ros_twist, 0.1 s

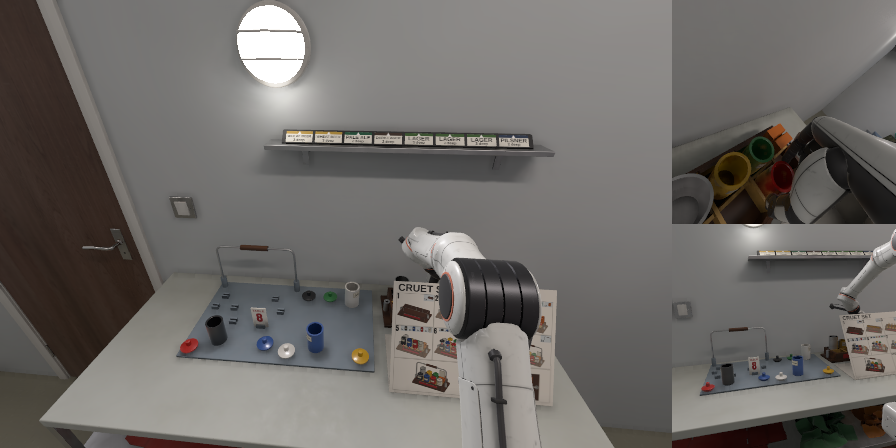R 769 -129 93, -1 0 -100, 39 -92 0, 35, tips 22 27 176, 21 107 178, 9 61 100, -14 58 87, -31 57 77. Base. Camera 33 164 785, 87 7 -49, 8 -100 0

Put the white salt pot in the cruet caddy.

twist: {linear: {x: 0.000, y: 0.000, z: 0.000}, angular: {x: 0.00, y: 0.00, z: 0.00}}
gripper: {position: 0.036}
thumb: {thumb_x: 0.000, thumb_y: 0.000, thumb_z: 0.000}
index: {index_x: 0.000, index_y: 0.000, index_z: 0.000}
middle: {middle_x: 0.000, middle_y: 0.000, middle_z: 0.000}
ring: {ring_x: -0.003, ring_y: 0.004, ring_z: 0.017}
little: {little_x: 0.004, little_y: 0.012, little_z: -0.006}
cmd_vel: {linear: {x: 0.000, y: 0.000}, angular: {z: 0.00}}
